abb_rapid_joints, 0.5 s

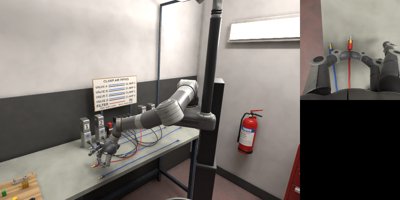R joints -90 92 -61 118 121 70 -31, 524 320 51, 39 32 -86, 78 -62 13, 0, tips 0 -12 158, 30 102 173, 0 9 161, -30 104 172. Torso joints 990. Base. Camera -36 1106 720, 29 -92 -27, -95 -30 2
MoveAbsJ [-89.7,92.0,-60.7,117.8,121.4,70.3,-31.4], vmax, fine, tool0;
g_MoveTo 0.0;
Set_thumb [0.0,-12.2,157.6];
Set_index [30.3,102.3,172.9];
Set_middle [0.0,8.8,161.4];
Set_ring [-30.3,103.6,172.4];
Set_torso [989.7];
Set_base [0.0,0.0,0.0];

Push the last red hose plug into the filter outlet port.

MoveAbsJ [-89.6,91.6,-60.9,118.0,120.7,70.4,-31.4], vmax, fine, tool0;
Set_thumb [0.0,-2.1,151.5];
Set_index [30.3,93.9,176.9];
Set_middle [0.0,-9.2,149.2];
Set_ring [-30.3,96.4,175.4];
Set_base [-0.1,0.0,0.0];
